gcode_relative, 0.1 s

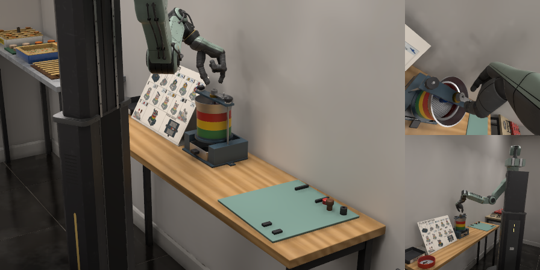R 9 602 303, 26 -27 -93, 74 68 1, 18, tips 20 30 148, 20 82 150, 8 53 89, -14 49 79. Base. Camera 987 -1582 966, -40 85 -35, 91 42 0

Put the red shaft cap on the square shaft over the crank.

G91 G1 X3.5 Y-2.5 Z2.8 A0.0 B0.0 C0.0 S19.1
M100 (index) 0.2 1.2 0.0
